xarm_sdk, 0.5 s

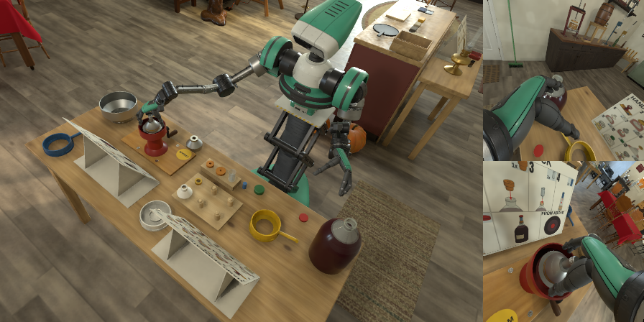R 614 -507 192, 0 0 -100, 55 -84 0, 91, tips 15 -6 125, 24 100 125, 6 100 125, -9 40 66, -21 39 59. L 498 353 340, 79 -14 -59, -17 -99 0, 96, tips 15 12 123, 21 -106 124, 4 -106 125, -13 -107 122, -28 -104 102. Base. Camera 1277 440 1182, -57 -35 -74, -60 79 9
right.set_servo_cartesian([614.3, -506.9, 191.5, 180.0, 0.2, 33.2])
right.set_gripper_position(806)
right.move_thumb(14.9, -6.1, 124.6)
right.move_index(24.1, 100.0, 125.4)
right.move_middle(6.1, 100.1, 125.2)
right.move_ring(-9.5, 39.9, 65.7)
right.move_little(-21.3, 39.3, 59.5)
left.set_servo_cartesian([498.4, 353.1, 340.4, 179.7, -53.6, -9.4])
left.set_gripper_position(850)
left.move_thumb(15.1, 12.0, 123.1)
left.move_index(21.1, -105.7, 124.2)
left.move_middle(4.0, -106.2, 125.3)
left.move_ring(-12.5, -106.9, 121.5)
left.move_little(-28.1, -104.4, 102.2)
base.move(0.0, 0.0, 0.0)

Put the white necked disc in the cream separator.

right.set_servo_cartesian([613.8, -507.2, 242.9, 180.0, 0.2, 33.2])
right.set_gripper_position(809)
right.move_index(24.0, 99.9, 125.5)
right.move_middle(6.1, 100.3, 125.2)
right.move_ring(-9.5, 40.3, 65.8)
right.move_little(-21.2, 39.3, 59.7)
left.set_servo_cartesian([498.5, 353.2, 340.4, 179.6, -53.6, -9.4])
